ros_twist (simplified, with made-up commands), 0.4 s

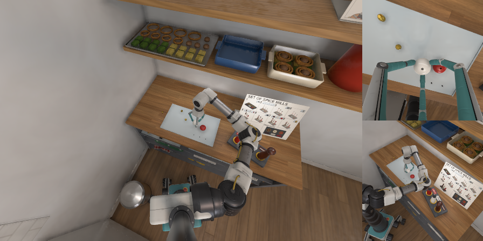R 557 -179 72, 0 0 -100, -64 -77 0, 44, tips 0 -29 198, 24 14 199, -25 14 199. Base. Camera 70 -14 1011, 48 -4 -88, -10 -100 0

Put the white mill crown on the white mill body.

twist: {linear: {x: -0.111, y: -0.165, z: 0.091}, angular: {x: 0.00, y: 0.00, z: 0.00}}
gripper: {position: 0.029}
thumb: {thumb_x: 0.000, thumb_y: 0.000, thumb_z: 0.000}
index: {index_x: 0.000, index_y: 0.000, index_z: 0.000}
middle: {middle_x: 0.000, middle_y: 0.000, middle_z: 0.000}
cmd_vel: {linear: {x: 0.000, y: 0.000}, angular: {z: 0.000}}
